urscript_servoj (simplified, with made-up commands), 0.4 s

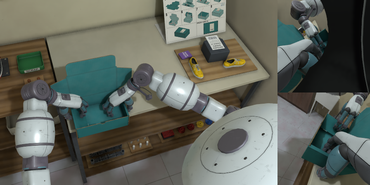R joints 72 24 -53 90 72 -73 -38, 705 36 824, 0 -3 -100, 9 100 -3, 66, tips 21 15 153, 30 101 154, 6 102 154. L joints 59 31 -17 86 78 -97 -66, 720 246 866, 1 -7 -100, 0 100 -7, 31, tips 22 -33 153, 30 -84 155, 6 -85 155. Torso joints 465. Base. Camera -12 283 1995, 54 -26 -80, -35 -94 7
right: servoj([1.2509, 0.4260, -0.9337, 1.5679, 1.2513, -1.2787, -0.6590])
right: rq_move(113)
right: set_thumb([0.021, 0.015, 0.153])
right: set_index([0.030, 0.101, 0.154])
right: set_middle([0.006, 0.102, 0.154])
left: servoj([1.0238, 0.5467, -0.2930, 1.5047, 1.3626, -1.6962, -1.1591])
left: rq_move(188)
left: set_thumb([0.022, -0.033, 0.153])
left: set_index([0.030, -0.084, 0.155])
left: set_middle([0.006, -0.085, 0.155])
set_torso([0.465])
set_base([0.000, 0.000, 0.0000])

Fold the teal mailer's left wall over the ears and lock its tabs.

right: servoj([1.2544, 0.4229, -0.9458, 1.5556, 1.2384, -1.2884, -0.6556])
right: rq_move(115)
right: set_index([0.030, 0.102, 0.155])
right: set_middle([0.006, 0.098, 0.155])
left: servoj([1.0552, 0.5502, -0.4145, 1.5263, 1.1946, -1.6996, -1.1035])
left: rq_move(191)
left: set_index([0.030, -0.083, 0.155])
left: set_middle([0.006, -0.083, 0.155])
set_base([0.000, 0.000, 0.0003])
